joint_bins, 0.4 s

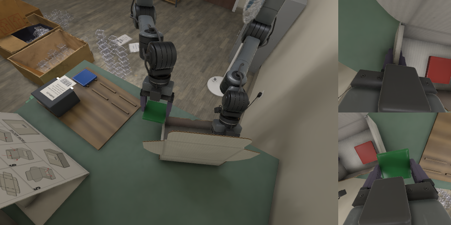R joints 1 4 -14 108 -16 -94 37, 465 -157 965, 26 -3 -97, -11 -99 0, 81. L joints 5 -3 -23 81 23 -55 1, 548 110 864, 53 1 -85, 2 -100 0, 13. Torso joints 580. Base. Camera 770 -116 1457, -52 2 -85, -10 99 8

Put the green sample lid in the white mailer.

168 115 94 78 131 137 137 190 128 128 128 128 128 128 128 11 128 128 128 128
